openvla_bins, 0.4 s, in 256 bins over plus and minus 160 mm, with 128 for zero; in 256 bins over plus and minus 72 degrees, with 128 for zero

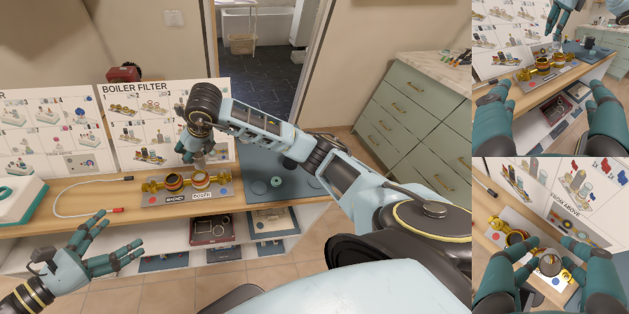R -127 -17 557, -29 39 88, 71 -53 47, 30, tips 19 -23 131, 19 23 131, -19 24 131, -19 -24 131. L -279 182 433, 50 -41 77, 85 40 -34, 112, tips 19 66 131, 19 -66 131, -19 -66 131, -19 66 131. Base. Head -27 49. Camera 545, 0 -66 -75

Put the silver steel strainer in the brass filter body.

76 146 115 129 120 119 69 128 128 128 128 128 128 128 127 128 128 129 128 128 128 128 128 128 128 255 128 128 128 128 128 128 128 128 128 128 128 128 128 128 128 128 128
